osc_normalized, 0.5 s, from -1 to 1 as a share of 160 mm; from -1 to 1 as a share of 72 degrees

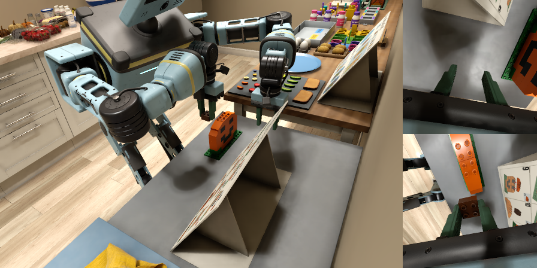R 365 27 171, 0 0 -100, 99 16 0, 31. L 496 187 107, -1 -1 -100, -97 -24 1, 48. Base. Camera 945 -501 652, -62 53 -58, 69 72 -8

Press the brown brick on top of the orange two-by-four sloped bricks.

[-0.006, 0.419, -0.106, 0.001, -0.003, 0.054, 0.98, 0.003, 0.000, -0.002, 0.000, 0.000, 0.000, 0.13, 0.000, 0.000, 0.000]
